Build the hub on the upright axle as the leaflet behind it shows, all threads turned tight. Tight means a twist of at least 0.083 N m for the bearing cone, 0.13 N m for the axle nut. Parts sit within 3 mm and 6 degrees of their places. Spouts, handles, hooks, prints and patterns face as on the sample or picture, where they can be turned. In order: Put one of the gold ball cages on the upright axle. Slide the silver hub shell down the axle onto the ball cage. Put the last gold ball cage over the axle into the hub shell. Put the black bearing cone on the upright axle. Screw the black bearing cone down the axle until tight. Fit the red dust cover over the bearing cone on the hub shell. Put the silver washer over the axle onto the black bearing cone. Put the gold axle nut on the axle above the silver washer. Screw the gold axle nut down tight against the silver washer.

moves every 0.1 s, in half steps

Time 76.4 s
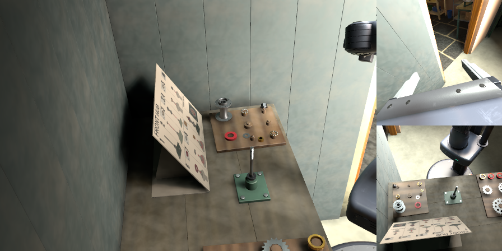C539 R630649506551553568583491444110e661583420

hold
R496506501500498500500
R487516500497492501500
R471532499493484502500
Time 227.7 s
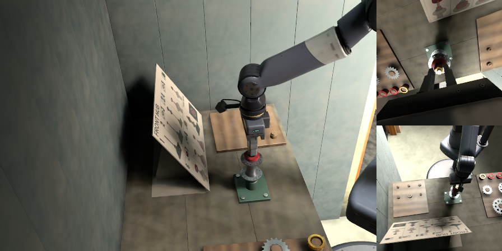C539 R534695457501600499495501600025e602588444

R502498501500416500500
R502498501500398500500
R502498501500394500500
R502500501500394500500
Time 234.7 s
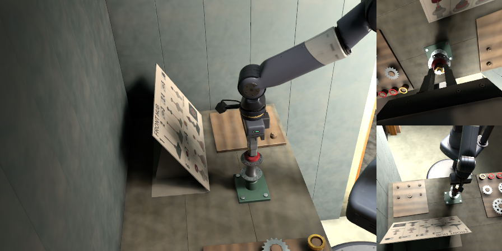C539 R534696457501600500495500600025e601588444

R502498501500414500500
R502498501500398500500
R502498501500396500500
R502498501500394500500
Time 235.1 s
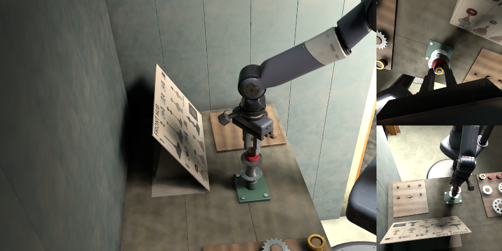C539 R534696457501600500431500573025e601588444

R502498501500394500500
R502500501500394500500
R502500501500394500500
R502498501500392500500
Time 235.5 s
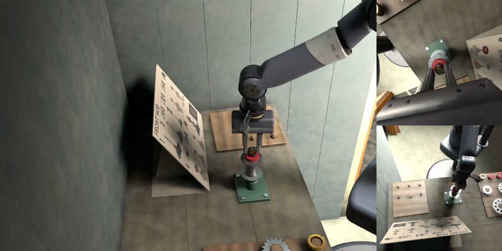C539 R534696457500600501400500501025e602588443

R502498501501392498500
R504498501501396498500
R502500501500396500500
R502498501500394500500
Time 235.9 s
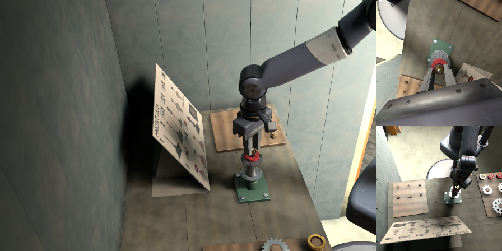C539 R534695457500600501430501429025e602588443

R502498501500392500500
R502498501500394500500
R502500501500396500500
R502500501501394498500
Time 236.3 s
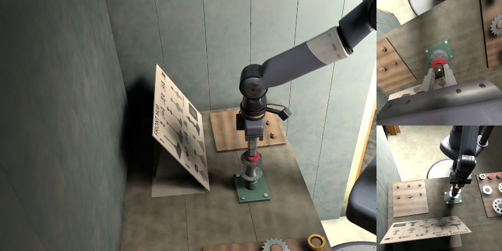C539 R534695457499600500503500400025e602588443

R502498501501392498500
R502498501500392500500
R502498501500394500500
R502498501500394500500
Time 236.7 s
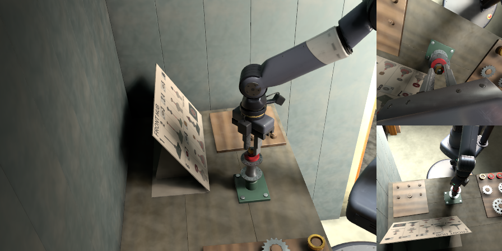C539 R534695458499600500574500433025e602588444

R502500501500394500500
R502500501500396500500
R502498501500394500500
R502498501500396500500
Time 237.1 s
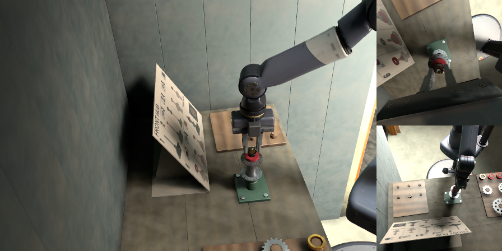C539 R534695457500600499600500508025e602588444

R502498501500402500500
R502498501500440500500
R502498501500480500500
hold
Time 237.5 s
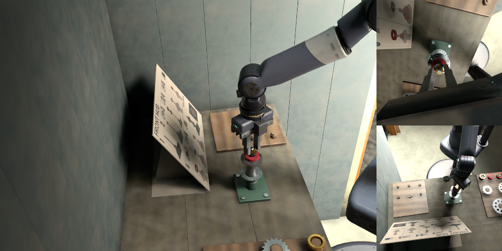C539 R534695457500600499585500552025e602588444

R502500501499500502488
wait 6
R504498501
hold
hold
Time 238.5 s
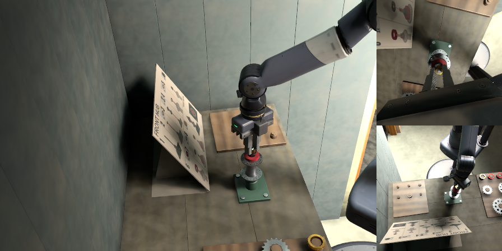C539 R534695457500600499585501552017e602588444

R503498503500544500500
R503498503500590500500
R503498503500606500500
R503498503500606500500
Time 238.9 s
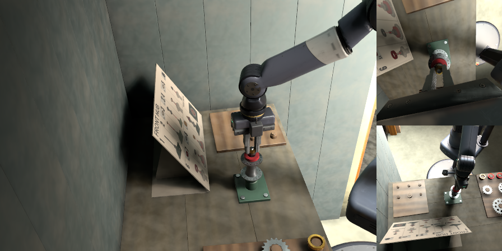C539 R534695457499600499600501503017e602588444

R503498503500608500500
R503498503500610500500
R503498503500606500500
R503498503500608500500
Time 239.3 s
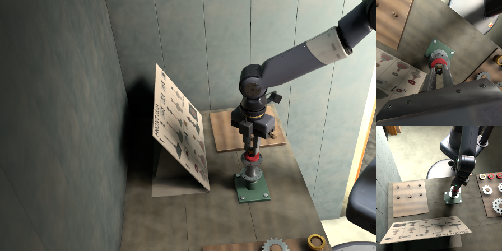C539 R534695457499600500571501429017e602588444

R503498503500606500500
R504498501500606500500
R504498501499606502500
R504498501499608502500
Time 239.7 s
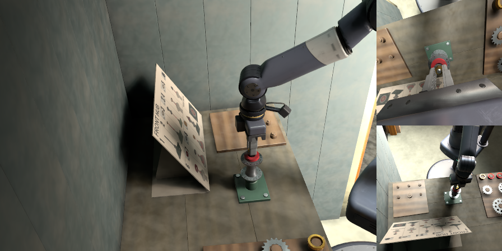C539 R534695457499600501499500400017e602588443

R506498502500608500500
R506498502500606500500
R506498502500606500500
R506498502500606500500
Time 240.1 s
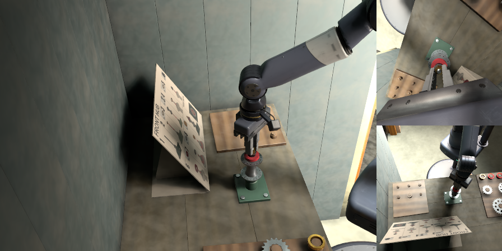C539 R534696458500600501427501432017e602588443

R504498501500606500500
R504500501500608500500
R504500501499606502500
R504500501499608502500
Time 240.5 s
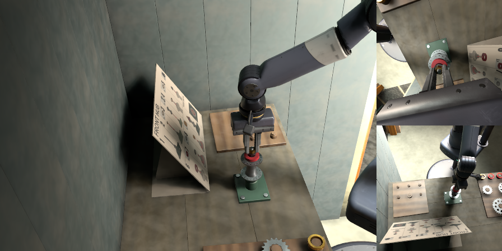C539 R534696458501600501400501505017e602588443

R504500501500608500500
R504500501500606500500
R504500501499606502500
R504500501499604502500
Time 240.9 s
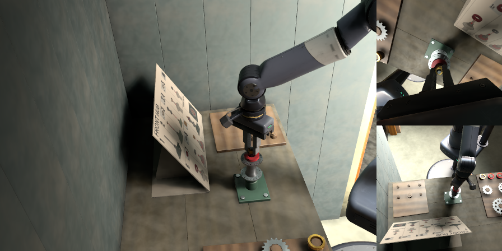C539 R534696458501600500435500576017e601588444

R504500501500606500500
R504500501500600500500
R504500501500562500500
hold
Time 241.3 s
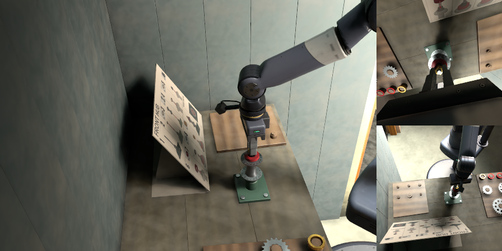C539 R534696457501600500496500600017e601588444

hold
hold
R504500501500500500510
R504500501500500500508
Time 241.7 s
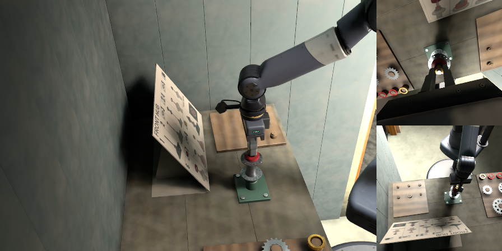C539 R534696458501600500498500600025e601588444

hold
hold
R502498501500476500500
R502498501500432500500
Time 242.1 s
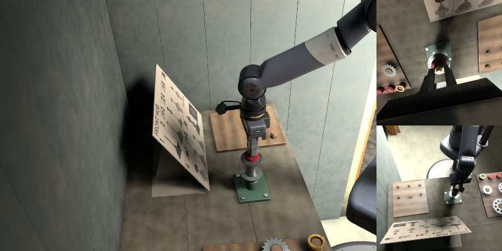C539 R534696458501600500483500599025e601588444

R502498501500402500500
R502498501500396500500
R502498501500394500500
R502498501500394500500
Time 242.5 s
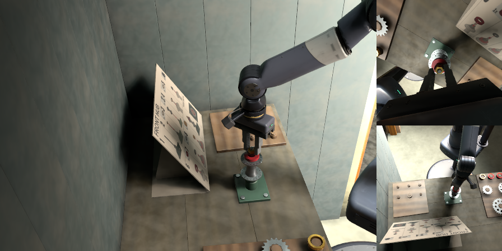C539 R534696458501600501418500557025e602588444

R502498501500396500500
R502498501500394500500
R502498501500394500500
R502500501501394498500
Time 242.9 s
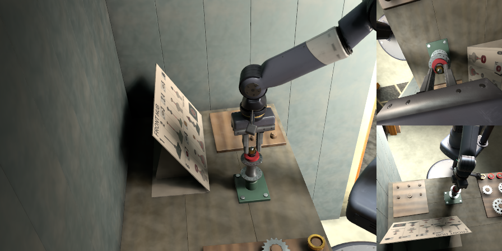C539 R534695458500600501402500480025e602588443

R502500501501396498500
R502498501500396500500
R501498503500394500500
R502498501500394500500
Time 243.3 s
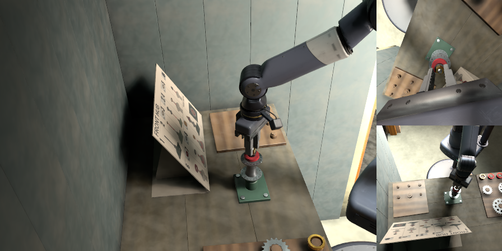C539 R534695458500600501446501416025e602588443

R502500501500394500500
R502500501500392500500
R502498501501392498500
R502498501501394498500
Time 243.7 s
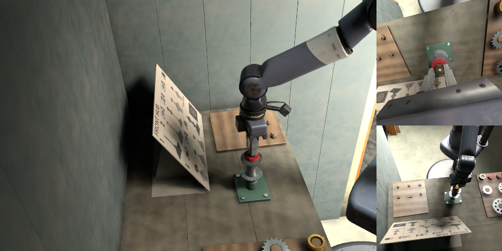C539 R534695458500600500524500403025e602588444

R502498501500394500500
R502498501500396500500
R502498501500396500500
R502500501500392500500
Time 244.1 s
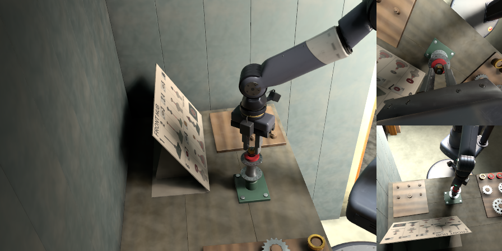C539 R534695458500600500586500450025e602588444

R502500501500396500500
R503498499500394500500
R502498501500394500500
R502498501500394500500
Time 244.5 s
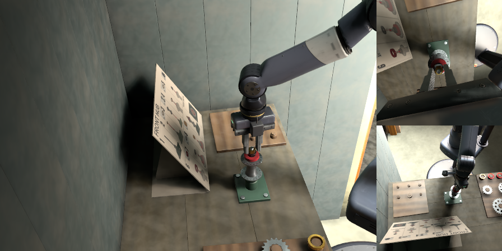C539 R534695458500600499596500528025e602588444

R502498501500418500500
R502498501500462500500
hold
hold
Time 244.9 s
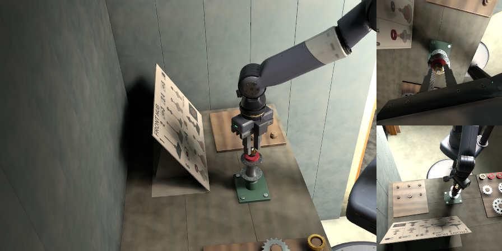C539 R534695458501600499585500553025e602588444

R502500501499500502487
hold
hold
R504498501
hold
R504498501500500500494
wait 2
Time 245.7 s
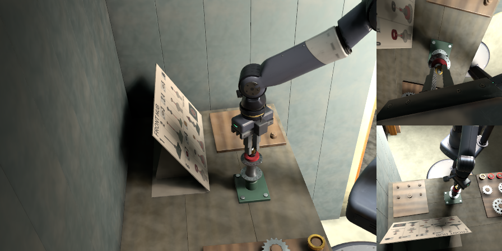C539 R534695457500600499585501553017e602588444

R504498501500544500500
R504498501500586500500
R504498501500602500500
R504498501500604500500
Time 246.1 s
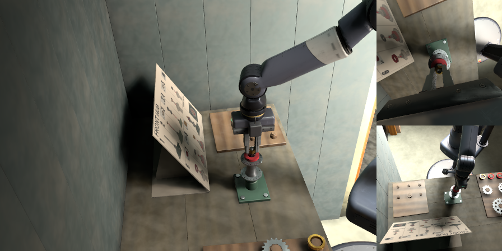C539 R534695457499600499600501495017e602588444

R504498501500602500500
R504498501500604500500
R504498501500606500500
R504498501500604500500
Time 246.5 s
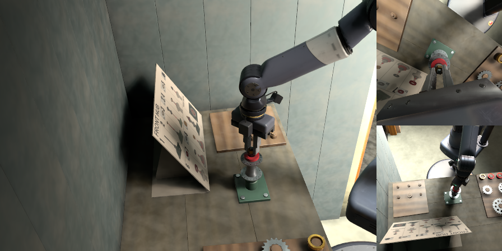C539 R534695457499600500568501427017e602588444

R504498501500606500500
R504498501499606502500
R504498501499606502500
R504498501500604500500
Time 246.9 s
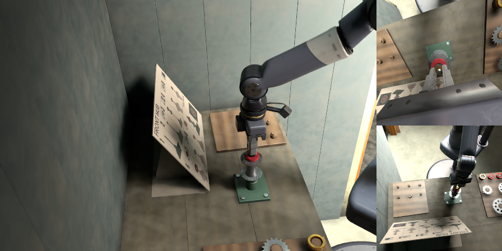C539 R534695457499600501498501400018e602588443

R503498503498606499500
R503500503499606502500
R501500503500606500500
R503500503500606500500
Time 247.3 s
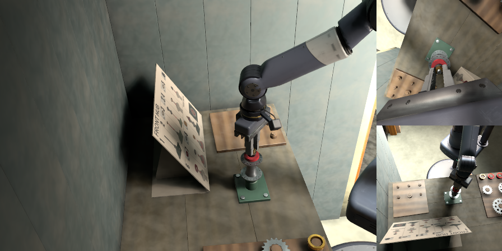C539 R534696457500600500429500430019e602588443

R503500503500606500500
R503500503502606501500
R503500503500604500500
R504500501500596500500
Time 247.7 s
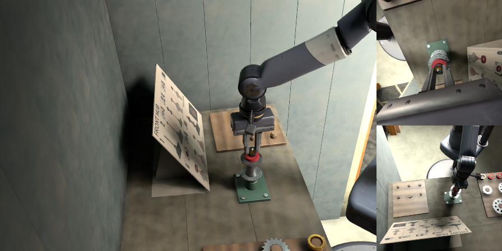C539 R534696458500600500400500500020e602588444

R504500501500564500500
hold
hold
hold
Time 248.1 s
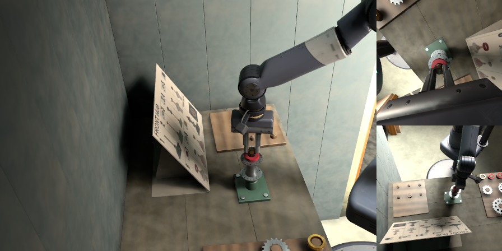C539 R534696458500600500402500518019e602588444

R504500501500544500500
R504500501500582500500
R504500501500560500500
R504498501500520500500
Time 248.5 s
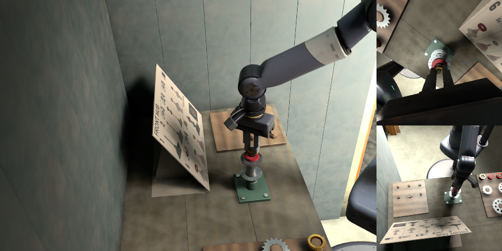C539 R534696458501600500416500555017e601588444

hold
hold
R502498501500534500500
R503498499500568500500
